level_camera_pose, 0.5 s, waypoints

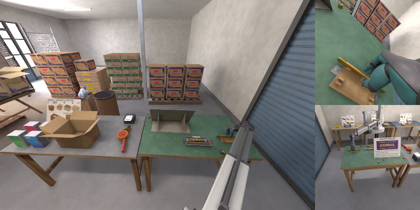R 662 742 707, 1 100 0, 5 0 100, 20, tips 15 30 122, 21 65 123, 4 65 123, -13 65 119, -28 68 108. Base. Camera 786, 0 51 86, 100 0 0
R666686427501600500505500600020t500500500i500500500m500500500r500500500l500500500 B500500500

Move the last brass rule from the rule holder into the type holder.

R665689427501600500505500600020t499501500i500498499r500499500
